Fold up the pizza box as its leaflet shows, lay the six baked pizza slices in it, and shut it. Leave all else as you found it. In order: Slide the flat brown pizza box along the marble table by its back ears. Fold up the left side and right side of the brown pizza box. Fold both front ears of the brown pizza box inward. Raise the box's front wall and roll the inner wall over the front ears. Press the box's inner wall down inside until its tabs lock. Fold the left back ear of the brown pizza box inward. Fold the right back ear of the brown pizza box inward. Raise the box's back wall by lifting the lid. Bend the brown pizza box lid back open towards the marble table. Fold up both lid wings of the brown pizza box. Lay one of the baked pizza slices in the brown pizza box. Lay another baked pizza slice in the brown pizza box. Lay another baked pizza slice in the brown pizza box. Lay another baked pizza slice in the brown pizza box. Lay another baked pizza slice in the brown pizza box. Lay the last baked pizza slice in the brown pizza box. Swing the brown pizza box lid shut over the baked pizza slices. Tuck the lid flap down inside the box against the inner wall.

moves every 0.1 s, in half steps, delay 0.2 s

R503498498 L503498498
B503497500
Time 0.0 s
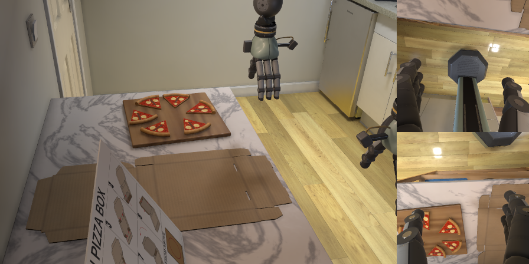C531 R545621524499600499521499402126t500425645i523574647m500574647r477574647e603512559 L593622409500600500479500598126t500576645i523426647m500426647r477426647e616527343

B510490498
B519480497
L494502506 B528471495
B536463494
B541458493
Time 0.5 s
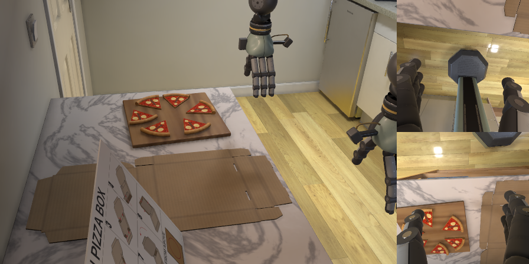C531 R540620528499600500521500402126t500425645i523574647m500574647r477574647e598512562 L587621413499600500480500598126t500576645i523426647m500426647r477426647e610527346

R501500504 B543456493
B542457493
B539460493
B534464494
B527471496
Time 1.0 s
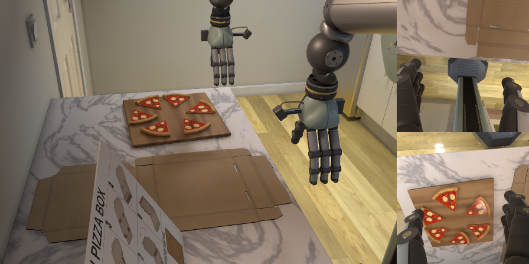C531 R514622551500600499518499402126t500425645i523574647m500574647r477574647e575512582 L558622435500600499483501598126t500576645i523426647m500426647r477426647e582527365

B519480497
B510490498
hold
hold
hold
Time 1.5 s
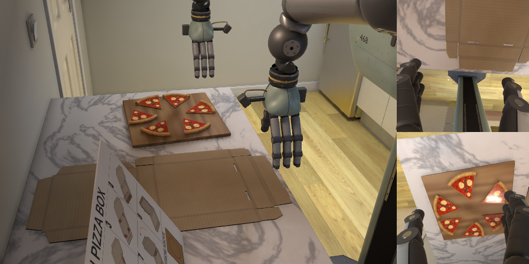C531 R502622563500600499517499401126t500425645i523574647m500574647r477574647e562512595 L544622446500600499484501599126t500576645i523426647m500426647r477426647e565527377

hold
hold
hold
hold
hold
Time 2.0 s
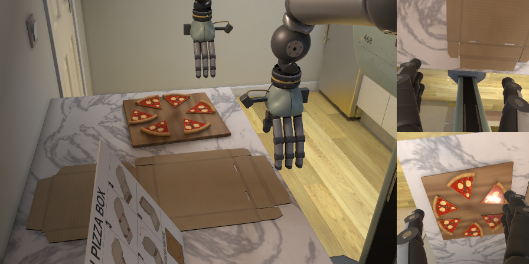C531 R502622562500600499517499401126t500425645i523574647m500574647r477574647e562512594 L545622445500600500484500599126t500576645i523426647m500426647r477426647e565527378

hold
hold
hold
R499498503
R501494509
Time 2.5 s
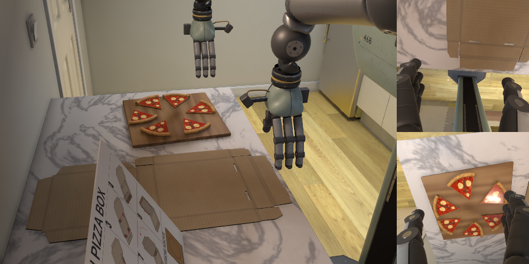C531 R502621562499600499517499401126t500425645i523574647m500574647r477574647e562512595 L545622445500600500484500599126t500576645i523426647m500426647r477426647e564527378

R502492513499500503500
R501490519499500506500
R502488525499498506500
R503486529498498504500
R501486533498498504500
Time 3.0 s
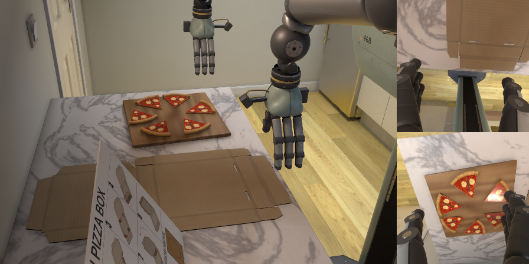C531 R502620566497600498517499401126t500425645i523574647m500574647r477574647e564513597 L545622445500600500484500599126t500576645i523426647m500426647r477426647e564527378

R501486538497498507500
R502484539497498507500
R505486540497496507500e531502520
R506488542496496508500
R509492542496496508500
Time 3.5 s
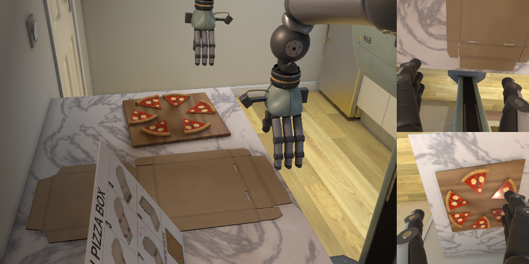C531 R501616576492600495519497402126t500425645i523574647m500574647r477574647e572514604 L545622445500600500484500599126t500576645i523426647m500426647r477426647e564527378

R511496541494494509500
R511498538494492509500
R512502535494490509500
R512508528492488510500
R512514521491486511500e533546531
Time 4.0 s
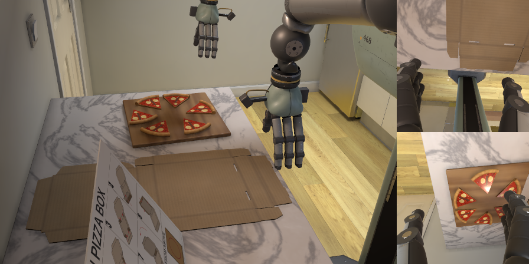C531 R503616588485598489526493404126t500425645i523574647m500574647r477574647e583519612 L545622445500600500484500599126t500576645i523426647m500426647r477426647e564527378

R510518515491484511500e530554530
R509522506491482511500e521556524
R506526494491480511500e517560522
R502530482491478511500e512568521
R498532472489474512500e503566515
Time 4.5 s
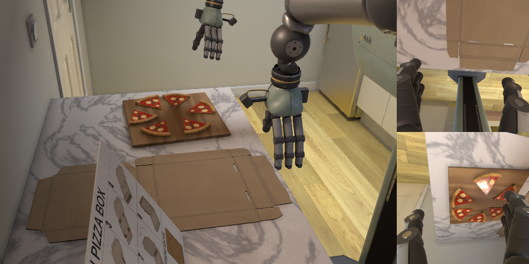C531 R505621592478595477541488410126t500425645i523574647m500574647r477574647e592531620 L545622445500600500484500599126t500576645i523426647m500426647r477426647e564527378

R493532461490472514500e498568511
R490530449490468514500e488574508
R485526438491464516500e479572504
R481524428492462517500
R477520419493460519500e464566493
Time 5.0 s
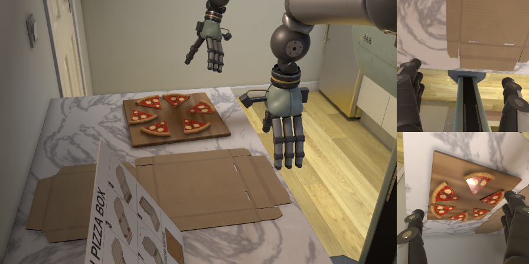C531 R502630582475589462565486425126t500425645i523574647m500574647r477574647e594549624 L545622445500600500484500599126t500576645i523426647m500426647r477426647e565527378

R476514410494458521500e458560487
R473504405496456522500e449550481
R473500402498454523500e446542476
R473494398499452524500e439536471
R474488397502452525500e434526467
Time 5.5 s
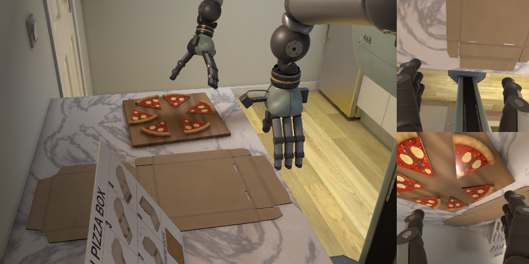C531 R495634558477582447591498458126t500425645i523574647m500574647r477574647e584565622 L545622445500600500484500599126t500576645i523426647m500426647r477426647e564527378

R477482397503452527500e432516464
R480476402506452527500e434502462
R483474406509452528500e431494457
R484472412510452529500e435488457
R486474418513452530500e436480454
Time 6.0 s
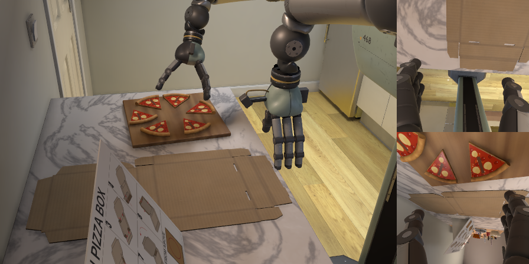C531 R488630531484579441597522503126t500425645i523574647m500574647r477574647e566570613 L545622445500600500484500599126t500576645i523426647m500426647r477426647e564527378

R489474426516452530500e437472453
R492474433517454529500e443462454
R493476442519456528500e447462453
R491478451522456529500e452458453
R491480461523458528500e459454453
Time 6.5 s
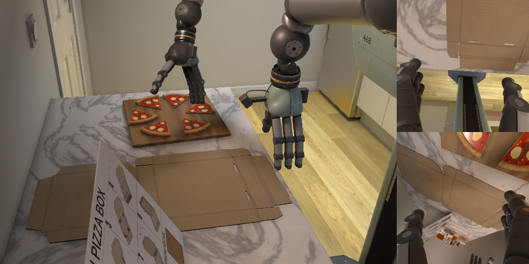C531 R485624510487583446576543548126t500425645i523574647m500574647r477574647e550564601 L545622445500600500484500599126t500576645i523426647m500426647r477426647e564527378

R491478468525460527500e464448454
R491480475526464524500e469448453
R489480483524466522500e474450455
R485476488524468522500e478452457
R487478494523472520500e484456462
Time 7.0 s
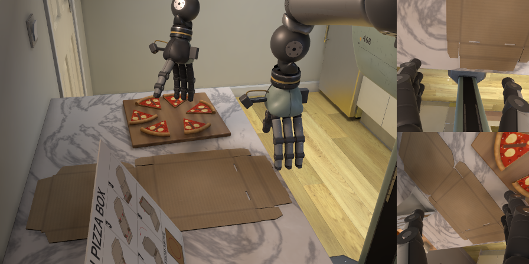C531 R481619501484590460540543581126t500425645i523574647m500574647r477574647e541551589 L545622445500600500484500599126t500576645i523426647m500426647r477426647e564527378

R486480497522474519500e487456463
R487480502521478517500e491460468
R488478503520480515500e493466471
R491480504519482514500e495470474
R491482504515486512500e496472476
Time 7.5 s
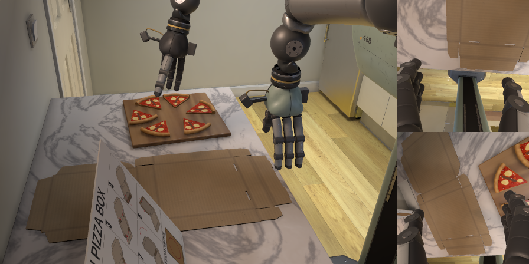C531 R477613501475593475511529595126t500425645i523574647m500574647r477574647e537538580 L545622445500600500484500599126t500576645i523426647m500426647r477426647e564527378

R491484504513488508500e498476479
R493486504510490508500e498482482
R497490502506494506500e499486488
R498492501505498504500e498492489
hold
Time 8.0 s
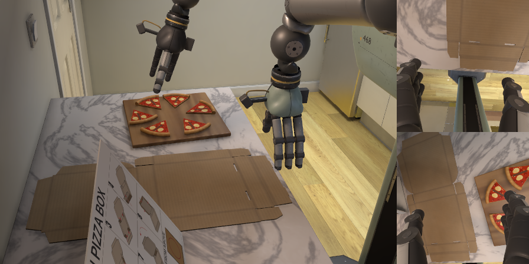C531 R474609502469594483497517598126t500425645i523574647m500574647r477574647e537531575 L545622445500600500484500599126t500576645i523426647m500426647r477426647e564527378

hold
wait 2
R504498499
R507496500
hold
hold
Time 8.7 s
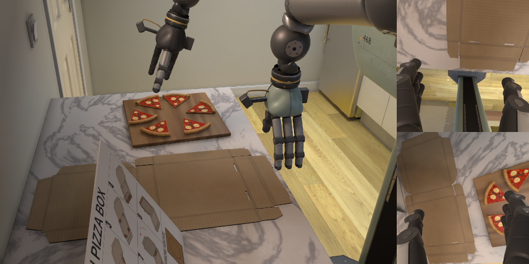C531 R473609502468593484496515599126t500425645i523574647m500574647r477574647e537530574 L545622445500600500484500599126t500576645i523426647m500426647r477426647e564527378

R502500499 L499500503
R496508493498498501500t500503500i500496500m500496500r500496500 L481504522501500504500t500496500i500504500m500504500r500504500e488484529
R489516488498498504500t500507500i500493500m500493500r500493500 L461510543498500508500t500495500i500505500m500505500r500505500e476478557
R484526484499500506500t500510500i500491500m500491500r500491500 L444512559498500511500t500495500i500505500m500505500r500505500e465492574
R482534481500500507500t500510500i500490500m500490500r500490500 L432516567499500513500t500496500i500504500m500504500r500504500e461508579
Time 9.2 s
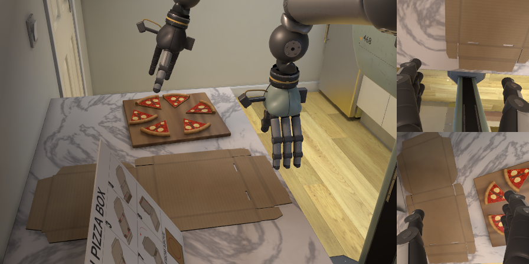C531 R473609502468593484496516599126t500425645i523572647m500572647r477572647e537530574 L543622447499600500484500599126t500575645i523427647m500427647r477427647e563526380

R480536477499500510500t500509500i500490500m500490500r500490500 L424520558498500516500t500496500i500505500m500505500r500505500
R479540473499500510500t500507499i500490499m500490499r500490499 L416524547499500520500
R479540473497500509500t500506499i500489499m500489499r500489499 L411526528498500523500t500497500
R478538471497500509500t500506500i500489500m500489500r500489500 L407528512498500523500t500495502i500502501m500502501r500502501
R479538473499500510500t500507500i500494500m500494500r500494500 L406530496498500523500t500501500i500500499m500500499r500500499
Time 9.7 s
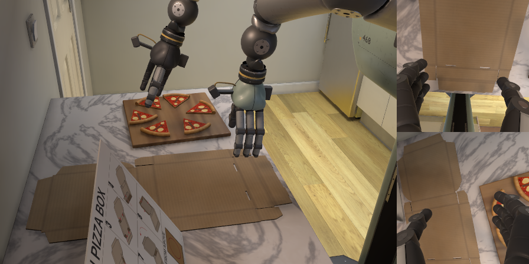C531 R467619496462591483494516599100t500439646i523557647m500557647r477557647e533535570 L523628462486599498484500599114t500567645i523436647m500436647r477436647e554527399

R479538473499500510500t500508499i500494500m500494500r500494500 L406530486498500526500t500499500i500501500m500501500r500501500
R479538473498500511500t500509499i500495500m500495500r500495500 L406528479498500526500t500492501i500504501m500504501r500504501
R477538472498500511500t500507500i500499500m500499500r500499500 L407530473498500526500t500500499i500499500m500499500r500499500
R478538474498500508500i500495500m500495500r500495500 L411530464497500524500
R478540474498500508500t500499500i500499500m500499500r500499500 L414528454498500523500
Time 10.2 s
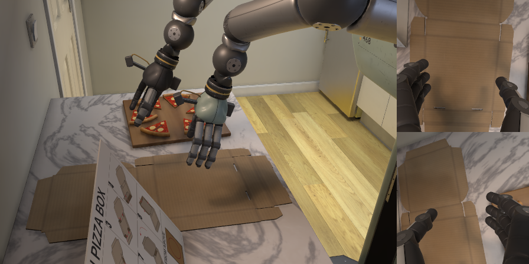C531 R461630489454587481493518598078t500449645i523545646m500545646r477545646e530542564 L496636462466594495484499599108t500564646i523438647m500438647r477438647e550534406

R479538473498498511500t500501500 L422528444498500523500
R479538473498498511500t500503500i500499500m500499500r500499500 L426526432498500523500
R482534476498500508500t500513500i500494500m500494500r500494500 L431526426497500521500
R484530480500500507500t500501500i500501500m500501500r500501500 L437524424498500518500e504540463
R489522483500500507500t500502500i500501500m500501500r500501500 L448520436499502517500e505546461
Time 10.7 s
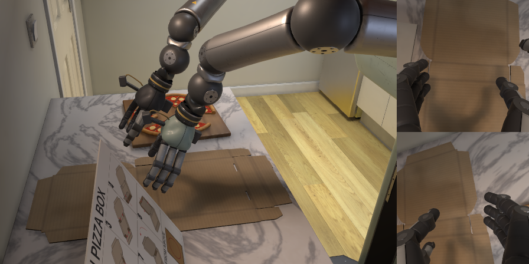C531 R454641482447582479491518598073t500452645i523543646m500543646r477543646e527551556 L473644450448585493484498599111t500566645i523436647m500436647r477436647e549542403

R492518488499500506500t500498500i500503500m500503500r500503500 L461516449499500513500e505550465
R497506492t500499500 L481506472500500507500
R502500499 L496500491
hold
hold
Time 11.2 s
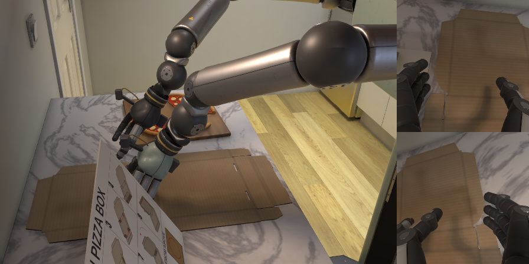C531 R450647478443580479490518598068t500456645i523542646m500542646r477542646e526555552 L459649435438578493485497599112t500566645i523436647m500436647r477436647e550552394

hold
hold
R502498499 L503498501
L506496501
hold
hold
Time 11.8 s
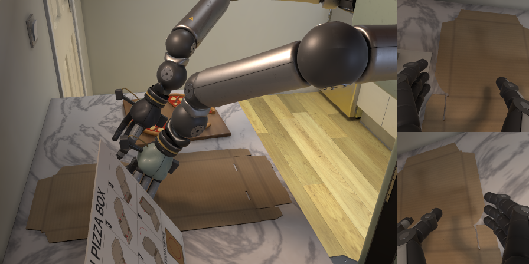C531 R450647478443580479490519598069t500456645i523543646m500543646r477543646e526556552 L459649435438578493485497599112t500566645i523436647m500436647r477436647e550552394

hold
R500518500 L501518504
R497538499 L502536511
R497540499 L504538509
R500528500 L502528503
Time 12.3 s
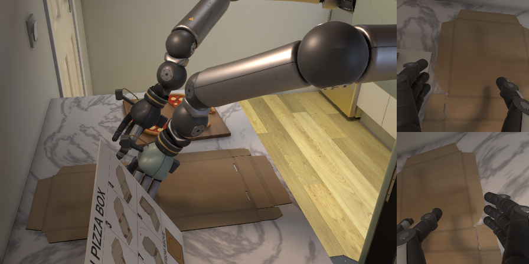C531 R450649478443579479490519598069t500456645i523543646m500543646r477543646e526556551 L459650436438578493485497599112t500566645i523436647m500436647r477436647e550553395

R504522499 L504522502
R504518499 L504520502
hold
L502502499
R502502499
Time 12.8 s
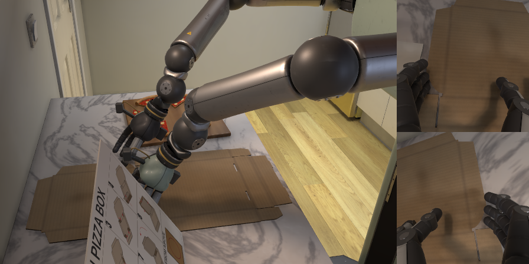C531 R449657478443580479490518598069t500456645i523543646m500543646r477543646e526562549 L459658437438578493485497599112t500566645i523436647m500436647r477436647e549558397

hold
hold
R502504499r500501501 L502504499
R502506499 L502506499
hold
hold
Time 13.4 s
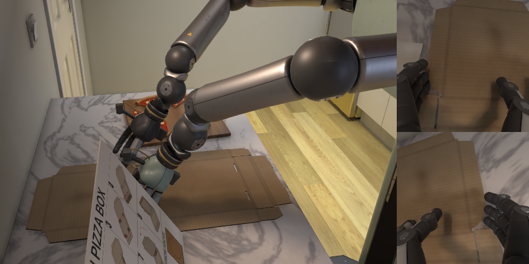C531 R450657478443580480490518598069t500456645i523543646m500543646r477542646e526562549 L459658437438578492485498599112t500566645i523436647m500436647r477436647e549559398

B496500500
Rr500502501 B486500500
Lr500501500 B470500500
Rr500503501 B456500499
R521506503r500505501 L520504501503498501500 B447499499
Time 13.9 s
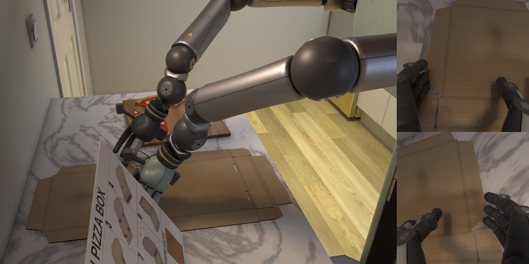C531 R450658478443579480490518598069t500456645i523543646m500543646r477541646e528562549 L460659437437578492485498599112t500566645i523436647m500436647r477435646e551558399

L516502502r500503501 B443499499
Rr500506500 Lr500503501 B445500499
Lr500502501 B452500499
B463500499
B478500500
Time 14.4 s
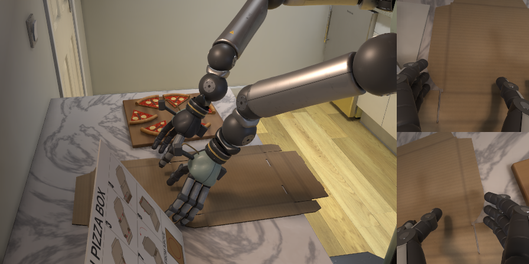C531 R479657484442579480490518598069t500456645i523543646m500543646r477543647e555562554 L489659443437577492485498599112t500566645i523436647m500436647r477436646e578559403

hold
hold
hold
Rr500502501
hold
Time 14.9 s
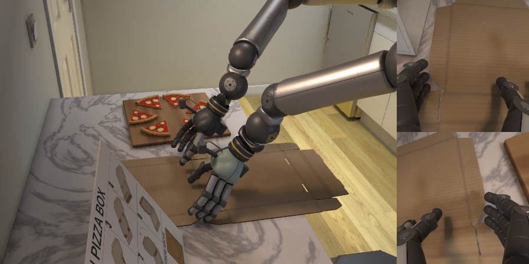C531 R490657485443580480491518598069t500456645i523543646m500543646r477544646e566562556 L499659445437578492485498599112t500566645i523436647m500436647r477436647e588559406

hold
R527498504500500500500t500502500i500497500m500497500r500498501 L527498504500500500500t500498500i500502500m500502500r500504501
R550498507t500501500i500499500m500499500r500499501 L550498507t500494500i500505500m500505500r500507500
R556498508t500508499i500496500m500496500r500496500 L554498509t500491500i500508500m500508500r500509500
R546494508t500517497i500491499m500491499r500491499 L546492508t500490500i500510500m500510500r500511500
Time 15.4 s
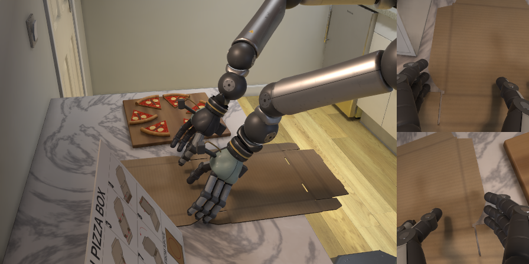C531 R491657486443580481491517598068t500456645i523542646m500542646r477543646e566561557 L501659445438578491485500599111t500565645i523437647m500437647r477436647e588558406

R529474504t500527494i500486498m500486498r500485498 L531472506t500492500i500511500m500511500r500512500
R518454505497502495500t500497500i500500501m500500501r500499500 L519454499505498497500t500493500i500511500m500511500r500512500
R534450518489508473500t500489502i500505501m500505501 L536448486523488480500t500494500i500511500m500511500r500512500
R558460533481514450500i500506501m500506501 L565454471542478462500t500494500i500511500m500511500r500505500
R572480543477518436500 L584472460552470448500t500492500i500505500m500505500r500505500
